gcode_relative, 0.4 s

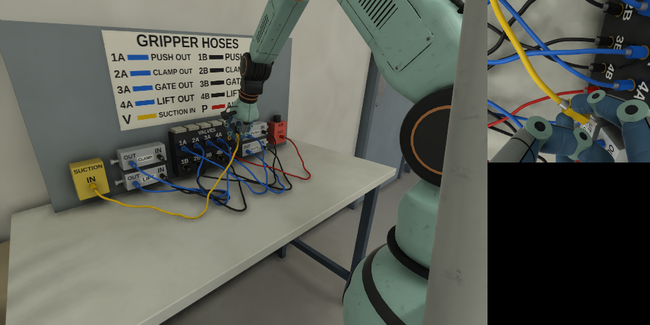R 598 -116 161, 39 -3 -92, 85 -36 37, 18, tips 0 27 99, 12 4 142, -11 2 143. Base. Camera -83 405 413, 72 -58 -37, -63 -78 -1

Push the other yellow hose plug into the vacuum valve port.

G91 G1 X32.3 Y4.4 Z-13.8 A6.0 B-2.1 C9.3 S3.2
